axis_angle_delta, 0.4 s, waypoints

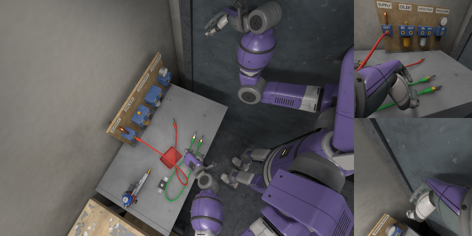R 546 -165 439, 61 48 -64, 49 -85 -17, 21, tips 15 29 124, 21 65 125, 4 65 125, -12 66 122. L 341 189 45, 13 -56 -82, -97 -23 0, 11, tips 17 -28 106, 17 -66 107, 6 -43 74, -10 -40 66. Base. Camera 262 313 971, 28 -21 -94, -78 -62 -9

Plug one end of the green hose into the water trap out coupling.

right thumb: 0.0 0.0 0.0; index: 0.0 0.0 0.0; middle: 0.0 0.1 0.0
left position: 0.8 -3.3 -3.5; rotation: 0.86 0.17 0.48 3.8; thumb: 0.0 0.0 0.0; index: 0.0 0.0 0.0; middle: 0.0 0.0 -0.1; ring: 0.0 0.0 0.0
base: 0.0 0.0 0.0
